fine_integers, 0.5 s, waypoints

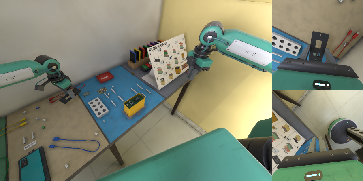R 437 -437 212, 0 0 -100, -99 14 0, 11. L 648 213 89, 1 0 -100, 75 66 0, 53. Base. Camera 130 -28 559, 65 -23 -73, -33 -94 0
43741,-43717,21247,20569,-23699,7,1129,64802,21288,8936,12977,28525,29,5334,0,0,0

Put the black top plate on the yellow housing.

43734,-43708,21248,20565,-23697,17,1129,61882,15361,9889,20592,23675,-45,4861,-7,14,-3
